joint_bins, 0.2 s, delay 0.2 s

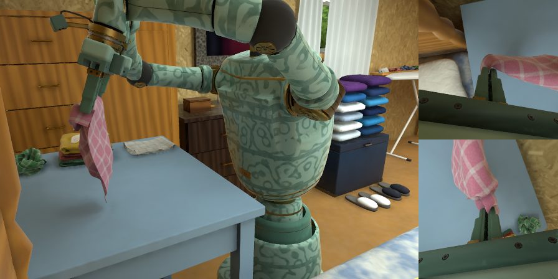R joints 110 8 -58 79 119 -141 42, 616 -26 1076, 42 8 -91, 88 -30 38, 3. L joints 140 22 -109 69 137 -98 50, 666 155 1088, 36 0 -93, -37 -92 -15, 3. Torso joints 192. Base. Camera 757 789 1204, -48 -83 -30, -87 50 -1

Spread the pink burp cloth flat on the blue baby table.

131 114 143 97 103 136 83 0 134 125 120 118 130 135 140 11 128 128 128 128
